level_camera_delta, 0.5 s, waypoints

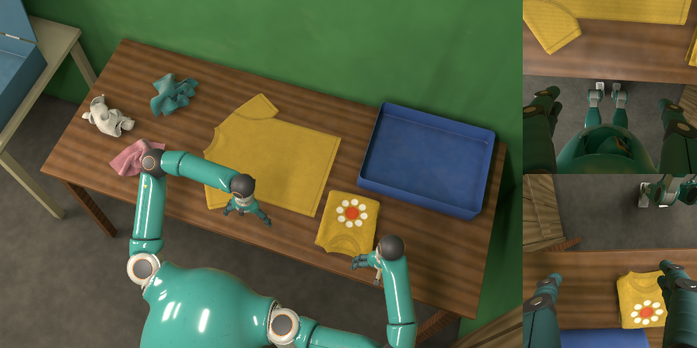R 310 1604 470, -1 100 1, -95 -1 32, 126, tips 0 -75 146, 12 74 147, -12 74 147. L -100 1581 652, 0 100 0, 94 0 -34, 126, tips 0 75 145, 12 -74 147, -12 -74 147. Base. Camera 1775, -3 89 46, 100 3 0

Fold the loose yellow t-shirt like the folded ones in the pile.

R490520515531457516500 L500500500 B500500500
